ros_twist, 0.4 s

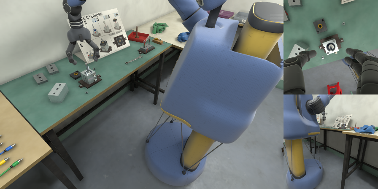R 613 245 959, 1 1 -100, -52 -86 -1, 89, tips 0 -56 176, 15 56 177, -15 56 177. Base. Camera -19 752 1420, 33 -64 -69, -87 -49 4

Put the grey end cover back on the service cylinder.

twist: {linear: {x: 0.000, y: 0.000, z: 0.000}, angular: {x: 0.00, y: 0.00, z: 0.00}}
gripper: {position: 0.152}
thumb: {thumb_x: 0.000, thumb_y: -0.033, thumb_z: -0.007}
index: {index_x: 0.000, index_y: 0.031, index_z: -0.005}
middle: {middle_x: 0.000, middle_y: 0.031, middle_z: -0.005}
cmd_vel: {linear: {x: 0.000, y: 0.000}, angular: {z: 0.000}}
